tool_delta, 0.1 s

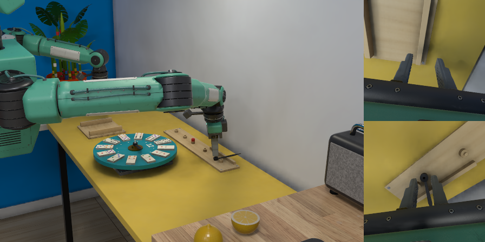R 118 655 1539, 7 99 7, -2 -7 100, 25. L -348 616 1941, 0 100 0, -46 0 89, 42. Base. Camera 1461, 0 33 94, 100 0 0

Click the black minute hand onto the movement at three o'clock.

R502499509497499494500 L500500500 B500500500
